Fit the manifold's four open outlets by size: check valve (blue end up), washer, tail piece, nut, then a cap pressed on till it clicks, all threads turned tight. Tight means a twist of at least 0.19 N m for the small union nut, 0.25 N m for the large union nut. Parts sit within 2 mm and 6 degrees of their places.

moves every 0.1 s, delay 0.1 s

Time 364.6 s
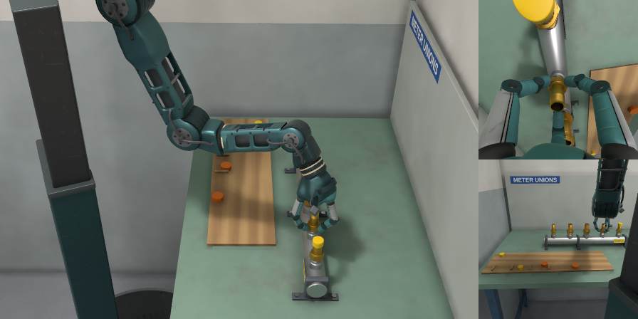C537 R549763530500600500428500570026t500477651i518510651m482511651e473712560

R501500500500559500500i489494495
R501500500500559500500
R500500500499537501500t500503499i495497498m505497498
R500500499500498501500t500499500i500500501m501500500
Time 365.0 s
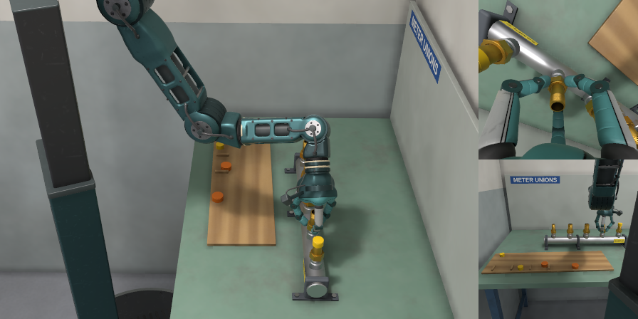C537 R549763530500600501503499600026t500477651i518510652m482511651e485706560

R500500500500465500500i501500500m499500500
R499500500500448499500t500498500i501501500m498501500
R499500500500443499500t500498500i501501499m498501500
R500500499500441500500t500497500i502501500m498501500
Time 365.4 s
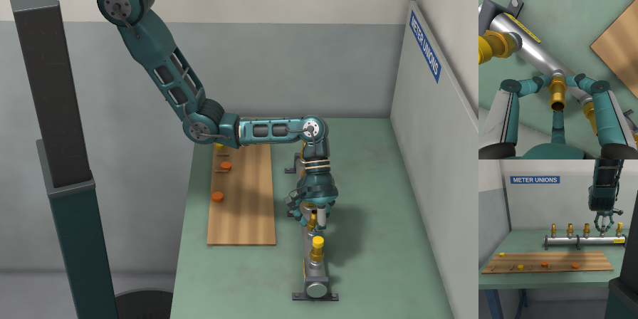C537 R549763530500600500472500596030t500475651i519511652m480511652e480709561

R501500499500451500500t500502500i496497499m504497499
R501500499500468499500t500507499i490494497m509495497
R500500500500496499500t500509497i487492494m512493495
R500500500500528500500
